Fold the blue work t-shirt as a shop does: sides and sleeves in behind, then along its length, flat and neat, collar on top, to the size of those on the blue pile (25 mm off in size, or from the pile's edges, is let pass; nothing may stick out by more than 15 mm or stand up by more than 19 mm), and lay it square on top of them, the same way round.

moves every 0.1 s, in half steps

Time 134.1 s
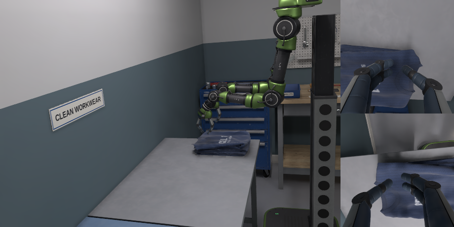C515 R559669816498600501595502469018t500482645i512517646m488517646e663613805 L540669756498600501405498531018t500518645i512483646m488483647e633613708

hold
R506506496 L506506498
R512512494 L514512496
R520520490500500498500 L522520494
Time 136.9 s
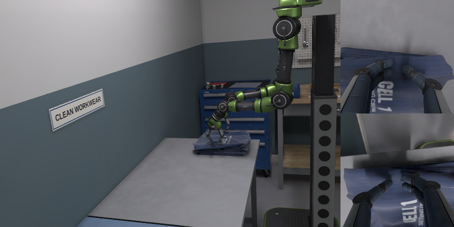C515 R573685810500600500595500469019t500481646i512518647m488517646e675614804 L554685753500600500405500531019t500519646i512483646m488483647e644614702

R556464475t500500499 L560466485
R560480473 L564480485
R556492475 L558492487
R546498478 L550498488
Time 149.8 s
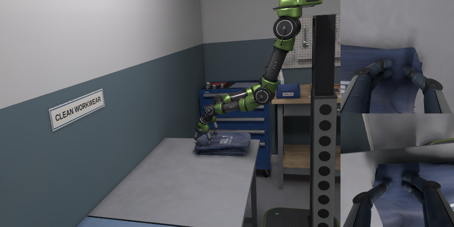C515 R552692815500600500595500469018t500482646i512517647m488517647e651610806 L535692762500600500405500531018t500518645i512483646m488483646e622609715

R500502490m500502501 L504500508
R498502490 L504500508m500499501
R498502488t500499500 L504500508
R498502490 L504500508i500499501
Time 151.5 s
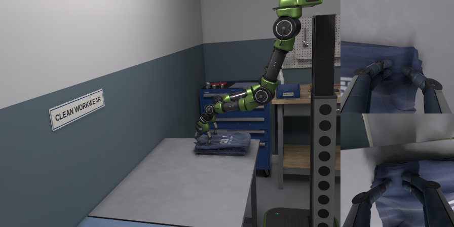C515 R551691813500600500595500469019t500481645i512517647m488518647e651609805 L536691765500600500405500531019t500518646i512482647m488482647e622609715

R502468498 L504468500
R502460500i500501500 L502460498i500501500
R504456502t500501500i500499499m500499499 L502456498m500501500
R510456502 L506456492
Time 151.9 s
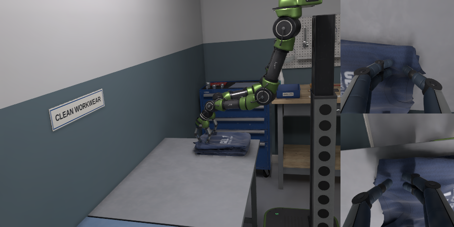C515 R551686813500600500595500469020t500481645i512518647m488519647e652610805 L536686765500600500405500531019t500519646i512483647m488482647e624610714

R516458502m500499500 L512458488
R524460502 L518460482
R530464504 L522464480
R534468504 L524468476
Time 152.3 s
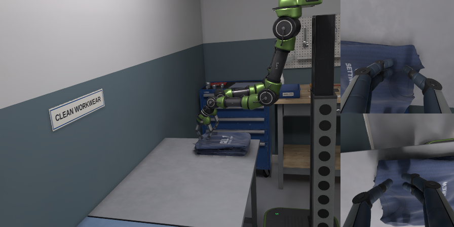C515 R555679813500600500595500469018t500482645i512517646m488518647e657611805 L538679762500600500405500531018t500519646i512483647m488483647e628611712

R532470504 L524470478
R528474502 L522476480
R524478502 L518480484
L512486490
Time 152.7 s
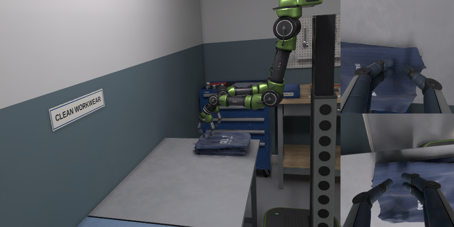C515 R559676814500600500595500469018t500482645i512517646m488518647e662613805 L541676759500600500405500531018t500519646i512483647m488483647e632612709

hold
hold
hold
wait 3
R502496498
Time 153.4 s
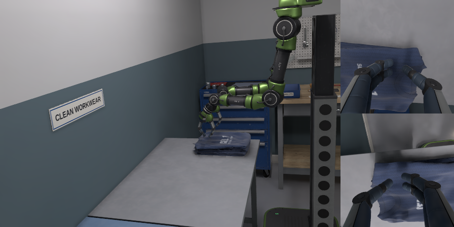C515 R560675814500600500595500469018t500482645i512517646m488518647e663613805 L542675759500600500405500531018t500519646i512483647m488483647e632613709

hold
hold
R502498500
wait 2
R498506500 L500506502
R494514498 L496514504
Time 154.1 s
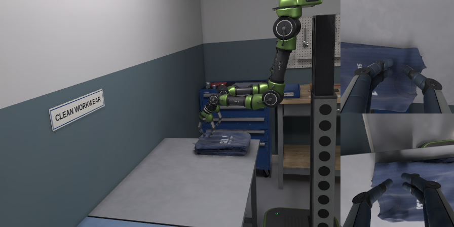C515 R560675814500600500595500469018t500482645i512517646m488518647e663613805 L542675759500600500405500531018t500519646i512483647m488483647e632613709

R490524498 L492524506
R486532498 L488530508
R482536498 L486536510
R482540498 L486540512
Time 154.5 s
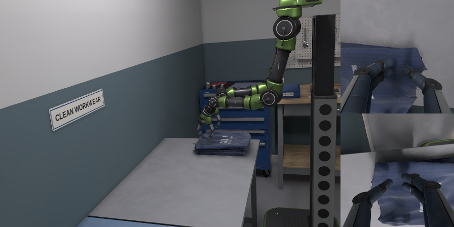C515 R557680814500600500595500469018t500482645i512517646m488518647e660612805 L540680760500600500405500531018t500519646i512483647m488483647e630612710

R486544498 L488544512
R490544498 L492546508
R494544498 L498546504
R498542498 L500542502
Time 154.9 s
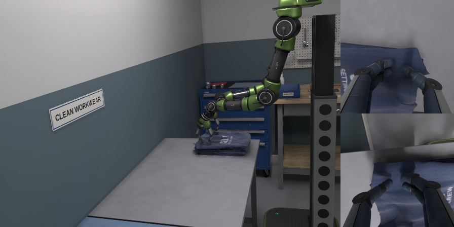C515 R555687813500600500595500469018t500482645i512517646m488518647e656611805 L538687762500600500405500531018t500519646i512483647m488483647e626611712

R500536500 L502536500
R502530500 L502530500
R502518498 L502518500
R502510496 L502508504
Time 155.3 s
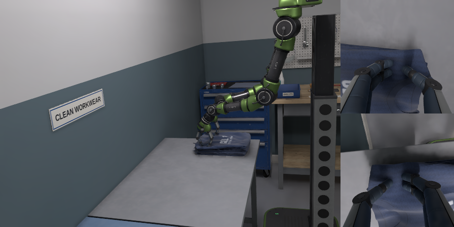C515 R555692813500600500595500469018t500482645i512517646m488518647e654611805 L538692762500600500405500531018t500518646i512483647m488483647e625610713

R500504494t500499500 L504504504
R500504492 L504504506
R498504490 L504502508m500499500
R498504490 L506502510i500499500
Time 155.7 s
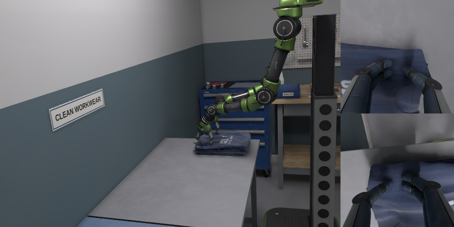C515 R555692813500600500595500469018t500482645i512517646m488517647e654610805 L538692762500600500405500531018t500518646i512483647m488483647e625610714

R498502488 L506502512m500499500
R500502488t500499501i500501501 L506502512
R500502488 L506502512t500500499
R500504488 L508502512
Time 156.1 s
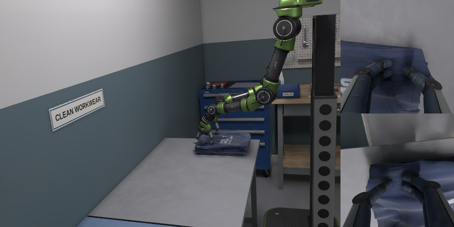C515 R554692811500600500595500469018t500482645i512517646m488517647e653610804 L538692764500600500405500531018t500518645i512483647m488483646e625610714

R498504488 L508502512
R498504488t500499500 L508502510m500499500
R498502488 L506502508m500498501
L504502506t500501501
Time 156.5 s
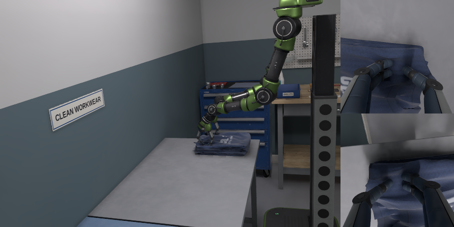C515 R553692810500600500595500469018t500482645i512517647m488517647e653610804 L539692766500600500405500531018t500518645i512483647m488483646e624610715

Rm500501500 L504502504i500501500
Rt500498501 Lt500498499i500503499m500502499
R502504496 L504502502t500494498i500506498m500505499
Ri500502501 Lt500495499i500504499m500504499
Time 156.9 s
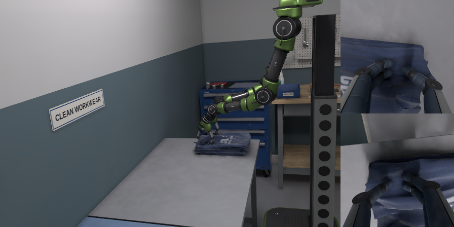C515 R553692809500600500595500469018t500481646i512517647m488517646e652610804 L539692766500600500405500531015t500517644i512485646m488484646e624610715

Rt500499500 Lt500497500
Lm500501500
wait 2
Li500501500
R502500496 L502500500t500501500
R502494496m500501501 L502494500i500500501
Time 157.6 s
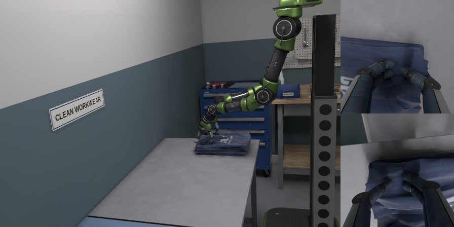C515 R553692809500600500595500469018t500481645i512517647m488517646e652610804 L539692767500600500405500531011t500514644i512487646m488486645e624610715

R502488498 L502486500t500502501m500500501
R504480500 L502476498i500499501
R504472502 L502470494
R508464506t500501500i500501500 L502464490
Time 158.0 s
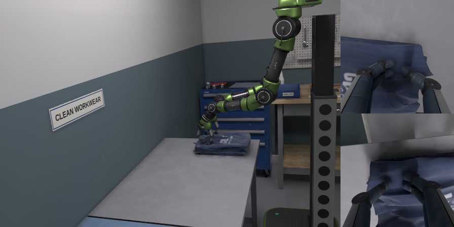C515 R553690809500600500595500469020t500481646i512518647m488518647e654611804 L539690766500600500405500531013t500516645i512486647m488486646e625610714

R510460508i500499500m500499500 L504462486
R516462508i500499499 L508462484t500502500i500496500m500497500
R520462506 L514462482
R524464504 L516464482i500497500
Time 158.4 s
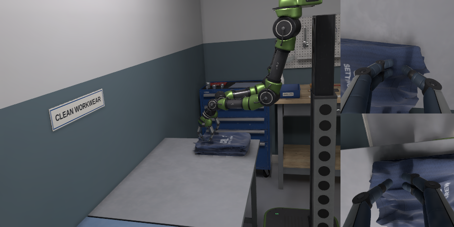C515 R556683811500600500595500469018t500482646i512517647m488517647e657611804 L540683764500600500405500531017t500518645i512483647m488483646e628611712

R524464504 L516464482
R524468504 L516468482
R520468504 L514470486
R518474504 L514474488
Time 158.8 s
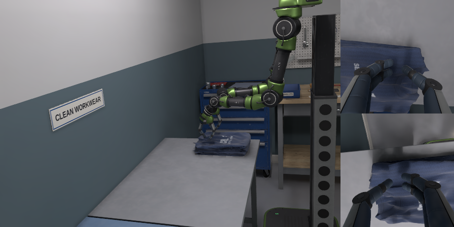C515 R559678811500600500595500469018t500482646i512517646m488517647e662613804 L543678761500600500405500531018t500518645i512483647m488483646e632612710

R514480502 L510480490
R510488502
L504492496
hold
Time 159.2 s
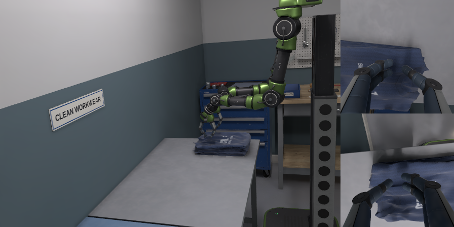C515 R560676812500600500595500469018t500482646i512517646m488517647e663613804 L543676760500600500405500531018t500518645i512483647m488483646e633613709

hold
R502498498
L502500500
R498502498 L498504502
R490508500 L492508504
R482514500 L484514508
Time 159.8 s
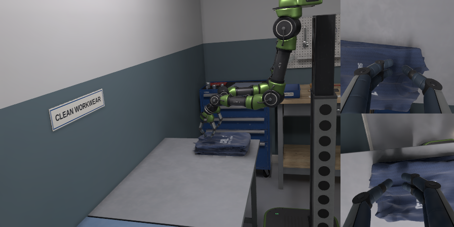C515 R560677812500600500595500469018t500482646i512517646m488517647e663613804 L543677761500600500405500531018t500518645i512483647m488483646e633613709

R474520500 L478520512
R468524500 L474526516
R464528500 L472530518
R466532502 L470532518
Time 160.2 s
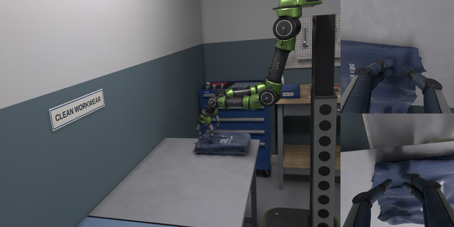C515 R556680812500600500595500469018t500482646i512517646m488517647e657612804 L540680762500600500405500531018t500518645i512483647m488483646e628611712

R470534502 L474534514
R476538502 L480536510
R486540502 L488538506
R492536500 L494536502
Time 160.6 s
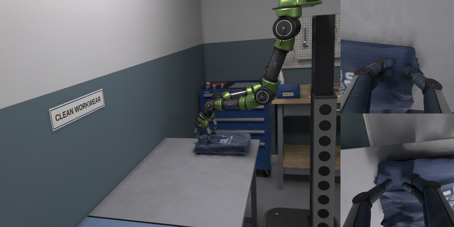C515 R550687812500600500595499469018t500482646i512517646m488517647e651610805 L535687765500600500405500531018t500518645i512483647m488483646e623609715

R498532500 L498532500
R500522502 L500522498
L500512496
R504504506 L500504494
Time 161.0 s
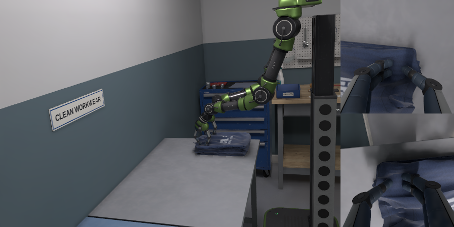C515 R550691812500600500595500469018t500482646i512517646m488517647e649609805 L534691765500600500405500531018t500518645i512483647m488483646e621609716

R506500506 L500500492
R506498508 L500500492
R506498508 L500500490
R504498508m500500499 L498500492
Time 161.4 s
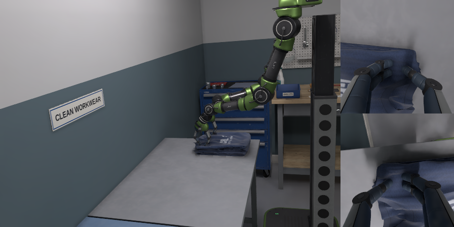C515 R550691814500600500595500469018t500482646i512517646m488517647e650609805 L534691764500600500405500531018t500518645i512483647m488483646e621609715

R504500508 L500498492
L500498494
hold
hold
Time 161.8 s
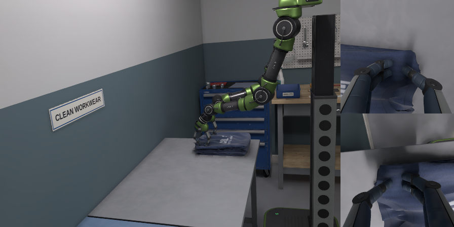C515 R551691815500600500595500469018t500482646i512517646m488517646e650609805 L534691763500600500405500531018t500518645i512483647m488483646e622609715

R502498500
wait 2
R502486500 L502486500
R504472500 L502472500
R510458498 L510458496
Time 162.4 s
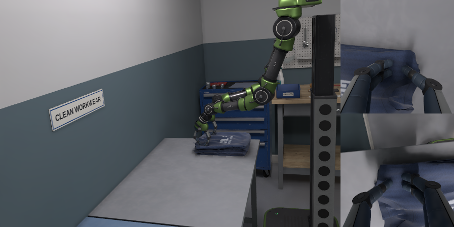C515 R551690815500600500595500469018t500482646i512517646m488517646e651609805 L534690763500600500405500531018t500518645i512483647m488483646e622609715

R520450496 L518450492
R532446492 L530444486
R544444490 L540444482
R554454489 L550454478
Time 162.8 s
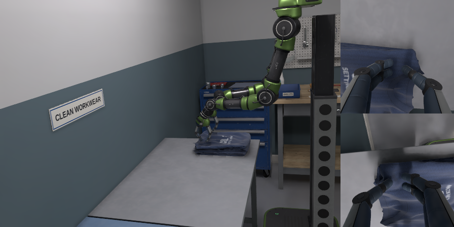C515 R554683814500600500595500469018t500482646i512517646m488517646e657611805 L536683761500600500405500531018t500518645i512483647m488483646e627611712

R564466487 L560466475
R566478487 L564478475
R566484487 L562484475
R558488489 L554488479
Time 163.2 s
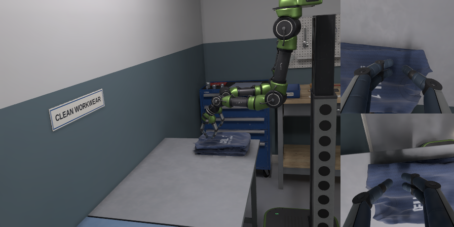C515 R564677812500600500595500469018t500482646i512517646m488517646e667614804 L547677757500600500405500531018t500518645i512483647m488483646e637614706

R548492490 L544492480
R532494494 L530494488
R516496496
hold
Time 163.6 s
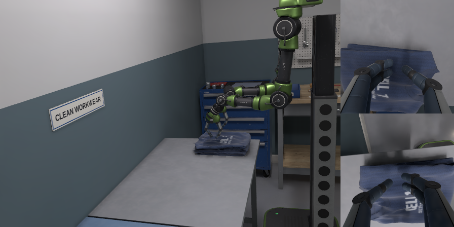C515 R570676811500600500595500469018t500482646i512517646m488517646e673614804 L552676755500600500405500531018t500518645i512483647m488483646e642614703

hold
hold
R512502496 L512502496
R524506492 L524506492
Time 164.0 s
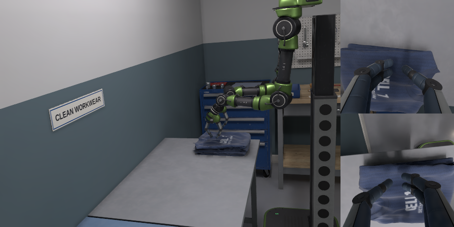C515 R571676811500600500595500469018t500482646i512517646m488517646e674614804 L552676755500600500405500531018t500518645i512483647m488483646e642614703

R540512488 L540512486
R550516484 L548516484
R554518483 L554518483
R554518481 L554518483
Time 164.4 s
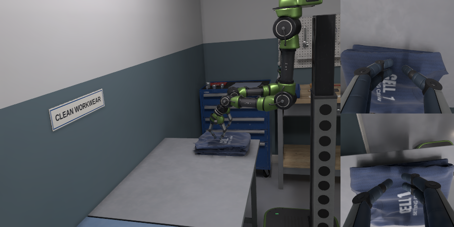C515 R577678808500600500595500469018t500482646i512517646m488517646e680615804 L559679753500600500405500531018t500518645i512483647m488483646e647615700

R550516484 L550516482
R544514486 L542514486
R528508492 L528508490
L516504496
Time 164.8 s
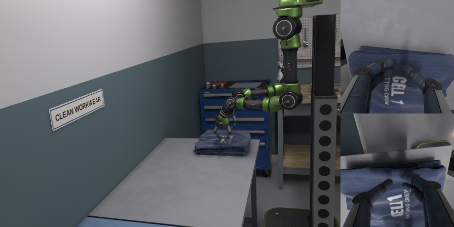C515 R584681806500600500595500469018t500482646i512517646m488517646e687615804 L566681750500600500405500531018t500518645i512483647m488483646e653615696

R506502498
hold
hold
hold
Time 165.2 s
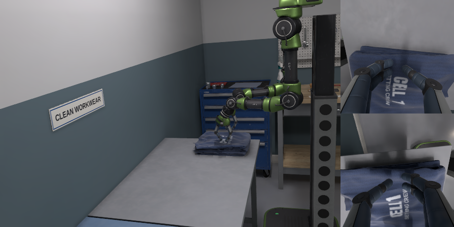C515 R585681806500600500595500469018t500482646i512517646m488517646e687615804 L566681750500600500405500531018t500518645i512483647m488483646e653615695

R502504498 L502506498
R502512500 L502512496
R502522500 L500522496
R502528502 L500526496
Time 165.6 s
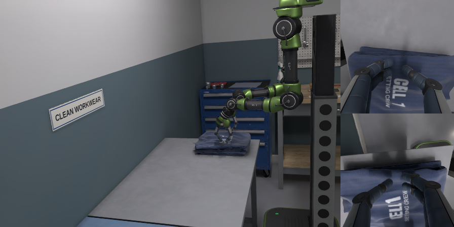C515 R585683806500600500595500469018t500482646i512517646m488517646e687615804 L566683750500600500405500531018t500518645i512483647m488483646e653615696

R502532502 L500532496
R504534502 L500534496
R504534502 L500536496
R504534502 L502534498
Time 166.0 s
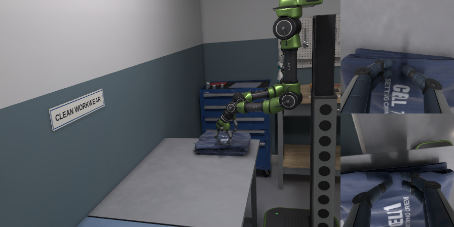C515 R585688806500600500595500469018t500482646i512517646m488517646e686615804 L566688749500600500405500531018t500518645i512483647m488483646e653615696

R502530502 L502530498
R502524500 L502524500
R502516500
Rm500501501
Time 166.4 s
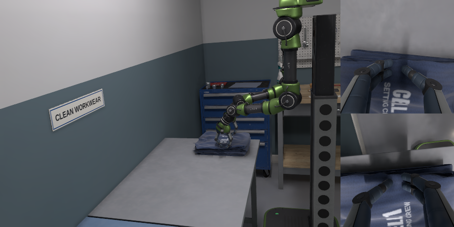C515 R585692807500600500595500469017t500482645i512517646m488517646e685615804 L566692749500600500405500531017t500518645i512483647m488483646e652615697

L502504498
hold
Rt500499500i500501501 Lt500501501
Li500499500m500500501
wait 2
R504496498 L504496498t500502500
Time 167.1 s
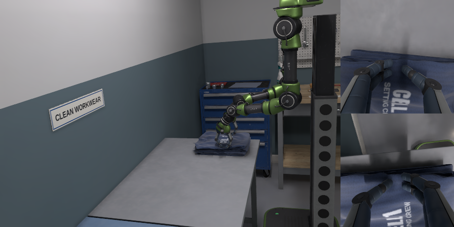C515 R585692807500600500595500469018t500482645i512517647m488517646e685615804 L566692749500600500405500531017t500518646i512483646m488483647e652615697

R504488498 L504488498
R506478496m500502501 L506478498
R508472496t500499501 L510470496
R516470492 L516468494
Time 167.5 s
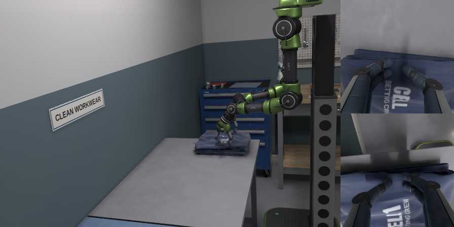C515 R585689806500600500595500469019t500481646i512517647m488518647e686615804 L567689749500600500405500531019t500519646i512483646m488483647e653615696

R526472490t500500501m500500499 L526472492t500499500
R536476484t500501500m500499500 L536478490
R542482482 L544482488
R546488480 L548488486
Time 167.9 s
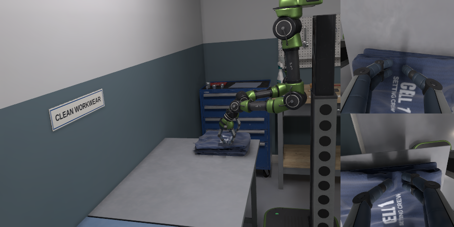C515 R591686804500600500595500469019t500481646i512517647m488517647e691614805 L572686747500600500405500531018t500519645i512483646m488483647e657614693

R548494480 L550494486
R548502480 L552502489
R546506480 L550508488
R542514482 L544514488
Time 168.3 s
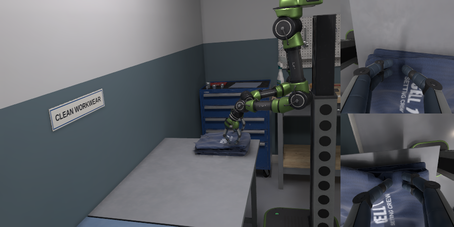C515 R597686801500600500595500469019t500481646i512518647m488517647e698613806 L579686746500600500405500531018t500518645i512483646m488483647e662613688

R534520486 L536520490
R524526490 L524526494
R512532496 L512532496
R506530500 L506530498
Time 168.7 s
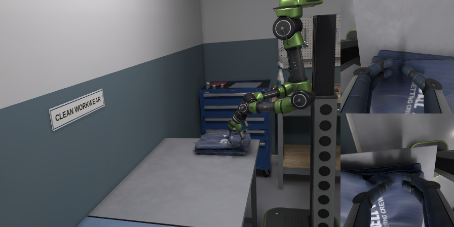C515 R602690800500600500595500469019t500481646i512517647m488517647e701613807 L584690745500600500405500531018t500518645i512483646m488483647e664613686

R502528500 L502528500
R502518500 L502518500
Lm500500499
Ri500500499 Lm500499500
